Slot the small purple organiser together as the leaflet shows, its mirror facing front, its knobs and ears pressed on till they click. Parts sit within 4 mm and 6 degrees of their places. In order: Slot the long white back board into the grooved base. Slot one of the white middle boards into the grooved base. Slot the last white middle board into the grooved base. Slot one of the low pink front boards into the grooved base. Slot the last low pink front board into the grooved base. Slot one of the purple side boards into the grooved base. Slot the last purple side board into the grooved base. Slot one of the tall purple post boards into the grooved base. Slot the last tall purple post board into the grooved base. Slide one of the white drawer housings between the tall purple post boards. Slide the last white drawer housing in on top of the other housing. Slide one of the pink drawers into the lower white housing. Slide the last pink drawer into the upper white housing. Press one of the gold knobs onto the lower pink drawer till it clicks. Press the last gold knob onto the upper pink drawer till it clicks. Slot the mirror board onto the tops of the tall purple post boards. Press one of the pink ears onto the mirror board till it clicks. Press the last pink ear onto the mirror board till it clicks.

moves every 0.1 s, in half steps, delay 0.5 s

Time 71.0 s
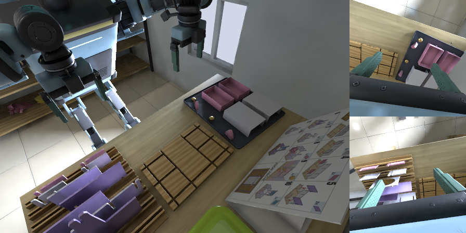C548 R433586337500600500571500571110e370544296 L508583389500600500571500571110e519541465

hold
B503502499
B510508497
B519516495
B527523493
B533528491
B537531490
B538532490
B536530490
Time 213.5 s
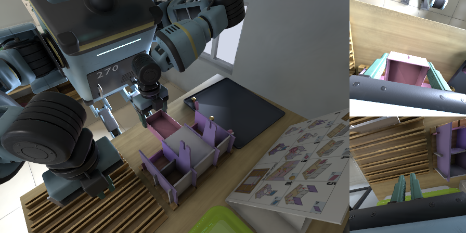C548 R458597284500600500575500567012e383553290 L476624359499600500575501566082e537543400

L521500474
L527500469
L530500467
L530500467
L530500467
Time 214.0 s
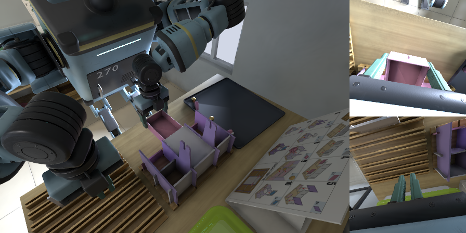C548 R458597284500600500575500567012e383553290 L477624359499600500575501566082e537543400

L530500467e500500500
L530500467
L525502471
L521502474
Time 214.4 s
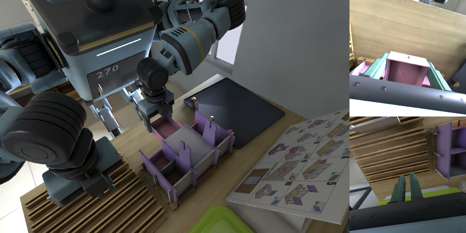C548 R458597284500600500575500567012e383553290 L483624352499600500575501566082e538545400

L512500486
L505500496
hold
hold
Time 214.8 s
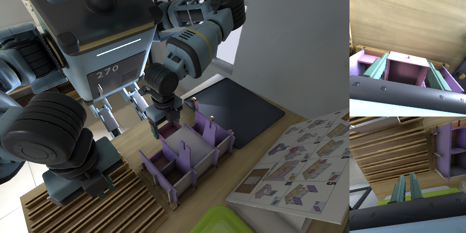C548 R458597284500600500575500567012e383553290 L489624345499600500575501566082e538546400

L500500500500498500510
L500500500500498500509
hold
hold
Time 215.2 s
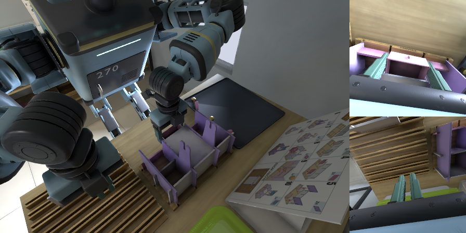C548 R458597284500600500575500567012e383553290 L491624342500600499575501566082e538547400

L498500501
L490498510
L481496517
L480494520
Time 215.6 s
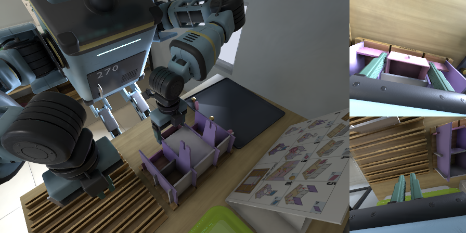C548 R458597284500600500575500567012e383553290 L491624342500600499574501567091e538547400

L482496519
L490498513
hold
hold
hold
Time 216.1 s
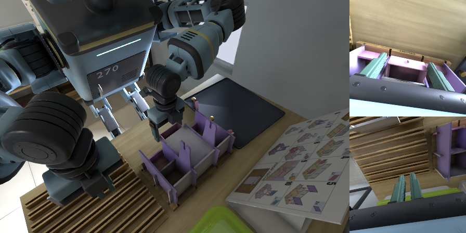C548 R458597284500600500575500567012e383553290 L488623345500600499574501567091e538546400

L498500501500500500469
hold
L500500500
hold
hold
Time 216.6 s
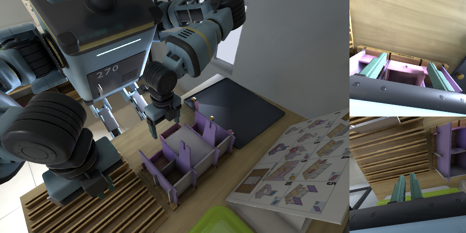C548 R458597284500600500575500567012e383553290 L487623347500600499574501567091e538545400

hold
L504500495
L510500487
L515500481
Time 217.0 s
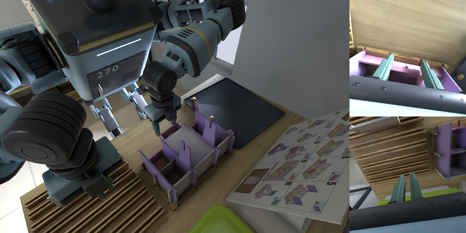C548 R458597284500600500575500567012e383553290 L487623347500600499574501567060e538545400

L519500478
L519498478
L519498478
L513498485
L507500492
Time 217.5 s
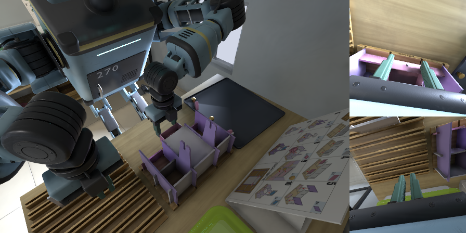C548 R458597284500600500575500567012e383553290 L488623345500600499574501567060e538546400

hold
hold
hold
R500500500500500500540 L492488509500502500476
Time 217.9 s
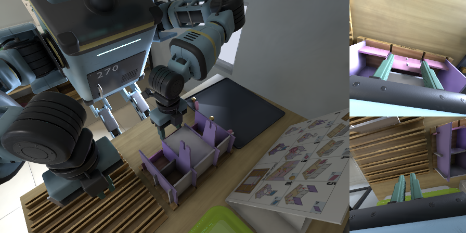C548 R458597284500600500575500567012e383553290 L492623341500600499574501567060e538547400

R500500500500500500540 L485478519500500500500e500480507
R500500500500500500540 L490478533502490503500e508476517
R500500500500500500540 L501486547508480507500
R500500500500500500540 L507498572513468513500
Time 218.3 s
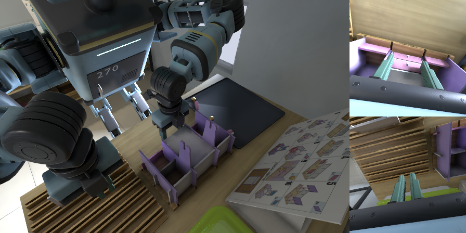C548 R458597284500600500575500567012e383553290 L493623340500600499574501567060e538547400

R500500500500500500540 L507508595515456519500
R501500502500500500540 L510514606515450523500
R504500505500500500540 L516516603515448526500e562522598
R519504518500500500528 L526516593512444529500e558526612
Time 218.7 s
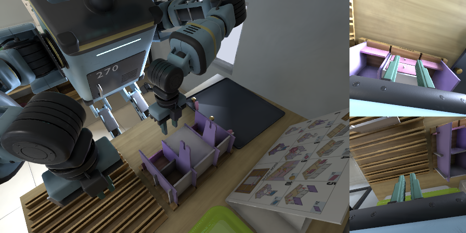C548 R458597284500600500575500567020e383553290 L491619347498600502569501572036e540543403

R539510538 L538516579510442530500e553534626
R563518563 L552516558506444531500e541542630
R580524582 L565516539503444530500e529544631
R589526593 L579514518500444530500e515542619
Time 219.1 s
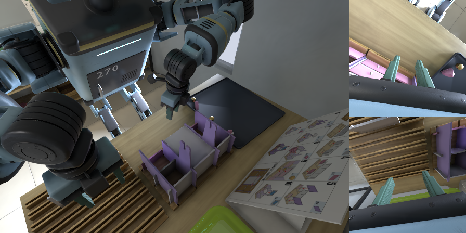C548 R458597284500600500575500567078e383553290 L493621368479598508540501592036e553547421

R590526595 L590514499496444531500e505538602
R589526593 L597512482492446529500
R590526592 L602512472492448526500
R585522586e596500540 L595510470491454522500
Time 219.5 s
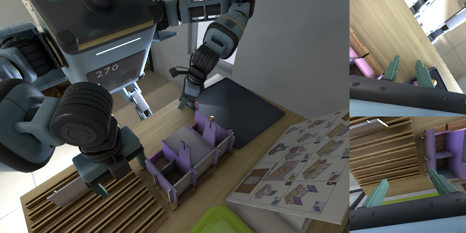C548 R471601296500600500575500567091e395553290 L504625381456590498498501600036e562555449

R571524574 L579512475491462517500
R547524552502500499500 L552520483490474510500
R523526527 L524528492495488504500
R510516510 L506520495498496501500
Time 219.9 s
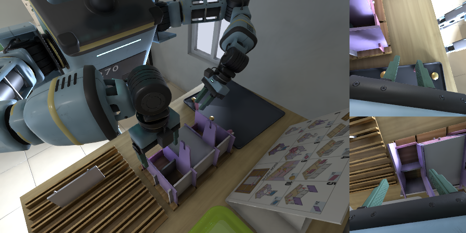C548 R491606317500600499575501567091e417555295 L525627378443578473458500591036e562563467

L500506497
hold
hold
L488514494
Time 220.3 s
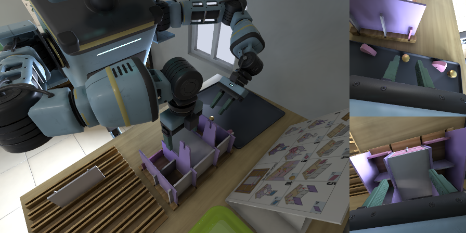C548 R502612328500600500575501566091e430556302 L537632375443571458441501581036e562567471

L477526487
L475530484
L479526486
L487516493
hold
